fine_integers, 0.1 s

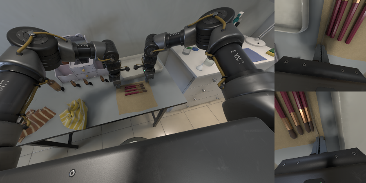R 569 -173 24, 4 1 -100, 100 6 4, 2. L 557 44 22, 3 0 -100, -100 -5 -3, 2. Base. Head -11 55. Camera 121 -13 556, 56 -11 -82, -19 -98 0
56939,-17290,2384,21425,22651,502,163,55717,4360,2219,-22583,21529,-328,179,0,0,0,-1892,9671

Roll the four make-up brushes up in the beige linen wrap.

56401,-17370,3307,21259,22478,800,0,55273,4427,3213,-22444,21350,-592,0,-6,0,-4,-1893,9671
